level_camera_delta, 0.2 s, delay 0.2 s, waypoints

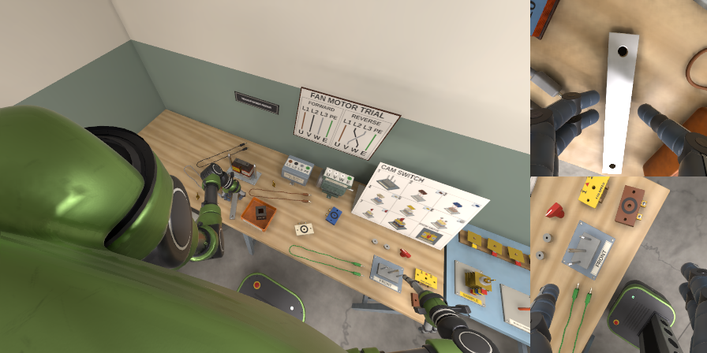R 501 786 -2, 23 97 12, 12 10 -99, 126, tips 0 -75 146, 12 74 147, -12 74 147. L -162 956 470, 0 100 0, 100 0 -6, 41, tips 0 29 146, 12 -28 147, -12 -28 147. Camera 983, 0 85 53, 100 0 0

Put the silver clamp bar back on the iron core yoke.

R500500500500499500500i500500500m500500500 L500510500500502500499t500498500i500502500m500502500
